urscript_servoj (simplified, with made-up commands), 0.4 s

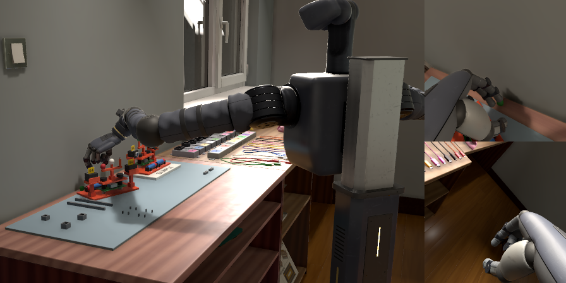R joints 64 66 -45 93 46 -91 49, 572 -499 211, -4 -8 -100, 81 -59 1, 13, tips 15 27 124, 15 66 126, 7 44 74, -10 40 66, -22 39 60. L joints 62 57 -60 69 30 -88 110, 604 594 84, 24 11 -96, 11 -99 -9, 25, tips 15 -27 124, 24 -67 125, 6 -67 125, -10 -40 66, -22 -39 59. Torso joints 611. Base. Camera -1165 890 551, 90 -38 -21, -38 -92 2
right: servoj([1.1103, 1.1510, -0.7864, 1.6242, 0.8111, -1.5944, 0.8494])
right: rq_move(222)
right: set_thumb([0.015, 0.027, 0.124])
right: set_index([0.015, 0.066, 0.126])
right: set_middle([0.007, 0.044, 0.074])
right: set_ring([-0.010, 0.040, 0.066])
right: set_little([-0.022, 0.039, 0.060])
left: servoj([1.0739, 0.9990, -1.0555, 1.2100, 0.5261, -1.5361, 1.9168])
left: rq_move(189)
left: set_thumb([0.015, -0.027, 0.124])
left: set_index([0.024, -0.067, 0.125])
left: set_middle([0.006, -0.067, 0.125])
left: set_ring([-0.010, -0.040, 0.066])
left: set_little([-0.022, -0.039, 0.059])
set_torso([0.611])
set_base([0.000, 0.000, 0.0000])

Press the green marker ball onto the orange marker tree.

right: servoj([1.1100, 1.1521, -0.7860, 1.6253, 0.8120, -1.5947, 0.8496])
right: rq_move(223)
right: set_middle([0.006, 0.044, 0.074])
right: set_little([-0.021, 0.039, 0.060])
left: servoj([1.0818, 0.8525, -1.0391, 0.8537, 0.4469, -1.5549, 2.0810])
left: rq_move(188)
left: set_thumb([0.015, -0.026, 0.124])
left: set_little([-0.021, -0.039, 0.059])
set_base([0.000, 0.000, 0.0002])
